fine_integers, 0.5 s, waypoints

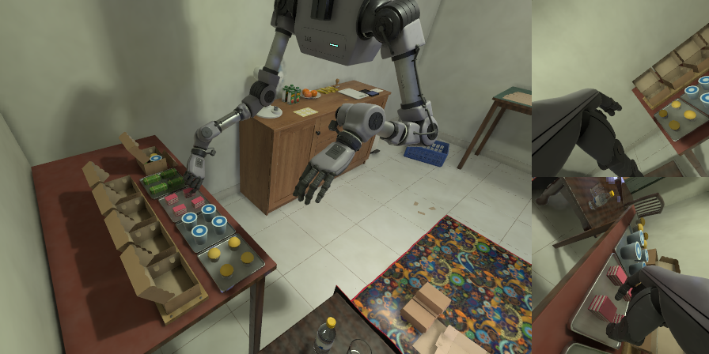R 557 -204 851, 56 -20 -80, 21 97 -9, 25, tips 15 19 125, 23 74 126, 5 44 74, -11 40 66, -27 37 60. L 419 340 1134, 17 0 -99, -99 0 -17, 96, tips 15 12 123, 26 -105 124, 5 -106 125, -16 -106 122, -40 -102 103. Base. Camera 887 689 1583, -52 -61 -59, -78 62 5
55687,-20428,85117,2325,25043,-2073,2459,1516,1910,12460,2288,7369,12569,500,4369,7431,-1130,4009,6610,-2701,3747,5953,41948,34040,113397,-21355,21283,-1812,9600,1503,1199,12308,2592,-10543,12444,500,-10619,12530,-1612,-10633,12168,-3972,-10202,10318,0,0,0

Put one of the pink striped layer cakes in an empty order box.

55652,-20428,82872,2335,25034,-2082,1046,1519,2974,12462,2249,6455,12570,500,4346,7478,-1133,3941,6610,-2708,3678,5953,41955,34038,113405,-21353,21282,-1810,9600,1500,1197,12309,2592,-10542,12444,500,-10618,12530,-1612,-10633,12168,-3972,-10202,10319,1,0,0
